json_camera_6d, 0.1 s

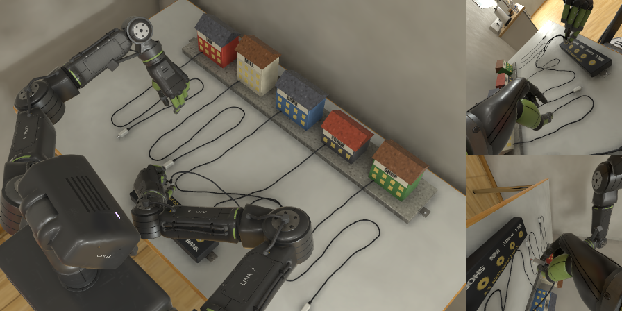R -158 73 1414, 50 -6 86, -73 -57 38, 1, tips 15 36 124, 16 58 125, 6 45 63, -10 43 56, -22 42 51. L -164 -130 1536, 3 54 84, -71 -58 40, 10, tips 15 -29 124, 15 -65 126, 6 -43 74, -10 -40 66, -22 -39 60. Base. Camera 1337, -1 -56 -83
{"right": {"position": [-0.158, 0.073, 1.414], "rotation": [-0.469, 0.818, 0.334, -0.727, -0.572, 0.380], "gripper": 0.001, "thumb": [0.015, 0.036, 0.124], "index": [0.016, 0.058, 0.125], "middle": [0.006, 0.045, 0.063], "ring": [-0.010, 0.043, 0.056], "little": [-0.022, 0.042, 0.051]}, "left": {"position": [-0.164, -0.130, 1.536], "rotation": [-0.701, 0.610, -0.369, -0.712, -0.576, 0.402], "gripper": 0.010, "thumb": [0.015, -0.029, 0.124], "index": [0.015, -0.065, 0.126], "middle": [0.006, -0.043, 0.074], "ring": [-0.010, -0.040, 0.066], "little": [-0.022, -0.039, 0.060]}, "base": [0.000, 0.000, 0.000]}

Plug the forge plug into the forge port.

{"right": {"position": [-0.175, 0.077, 1.429], "rotation": [-0.372, 0.806, 0.460, -0.739, -0.557, 0.378], "gripper": 0.000, "thumb": [0.016, 0.049, 0.119], "index": [0.018, 0.045, 0.120], "middle": [0.006, 0.045, 0.063], "ring": [-0.010, 0.043, 0.056], "little": [-0.021, 0.041, 0.051]}, "left": {"position": [-0.163, -0.130, 1.536], "rotation": [-0.701, 0.610, -0.369, -0.712, -0.576, 0.402], "gripper": 0.011, "thumb": [0.015, -0.029, 0.124], "index": [0.015, -0.065, 0.126], "middle": [0.006, -0.043, 0.074], "ring": [-0.010, -0.040, 0.066], "little": [-0.021, -0.039, 0.060]}, "base": [0.000, 0.000, 0.000]}
